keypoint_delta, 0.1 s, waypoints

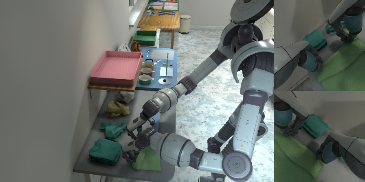R -19 1103 1090, 9 100 -1, -100 9 -3, 0, tips 20 48 154, 30 59 154, 6 61 155. L -38 1107 929, 9 100 -2, 95 -9 -31, 0, tips 22 -47 155, 31 -66 156, 6 -63 155. Base. Camera 1892, -1 56 83, 100 1 0

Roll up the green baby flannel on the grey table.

R494506502509498498500499498t502512496i499496498m500497499 L494505503503499497503500497t500487496i499509497m500503498 B500500500
